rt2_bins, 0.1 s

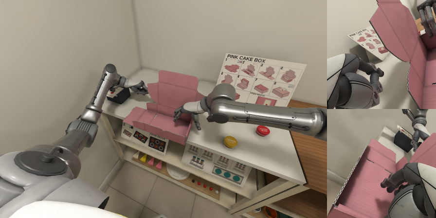R 552 102 942, 0 0 -100, 14 99 0, 104, tips 9 -11 133, 25 113 135, 7 113 136, -11 113 132. L 666 411 927, 13 -42 -90, -52 75 -42, 0, tips 27 -85 103, 31 -114 134, 6 -44 71, -11 -41 63. Base. Head 25 43. Camera 131 37 1430, 66 30 -69, 42 -91 0

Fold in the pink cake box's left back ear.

0 128 127 116 127 129 127 0 128 128 128 128 128 128 128 128 128 128 128 128 128 132 123 136 127 116 254 128 128 128 128 128 128 128 128 128 128 128 128 128 128 128 128 128
